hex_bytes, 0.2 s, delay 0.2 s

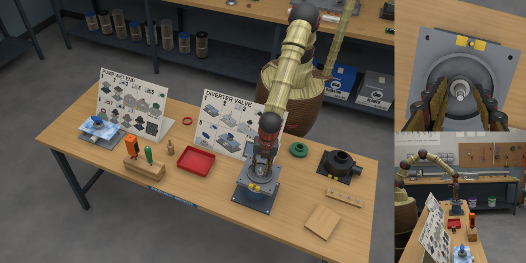R 248 1083 805, 0 100 0, -99 0 16, 39. Base. Camera 1259, -1 72 69, 100 2 0

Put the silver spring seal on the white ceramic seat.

7F48026B3800800800B45800800800
